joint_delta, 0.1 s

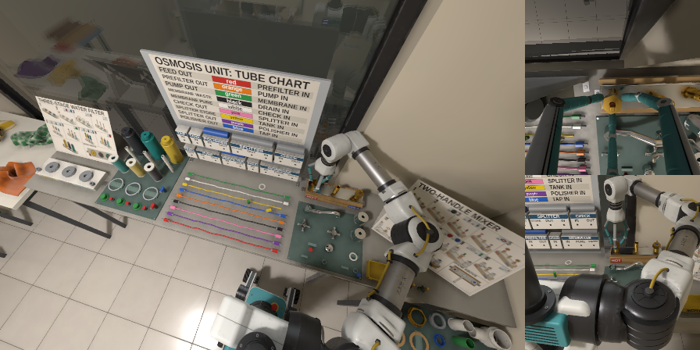R joints 94 24 -86 71 -92 91 -17, 638 -42 85, 4 3 -100, -44 -90 -5, 39, tips 0 -26 199, 22 13 199, -22 13 200. Torso joints 308. Base. Camera 102 19 971, 47 19 -86, 36 -93 0

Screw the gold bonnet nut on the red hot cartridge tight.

R500503500506497497448480t500504500i496498500m505497500 B500500500
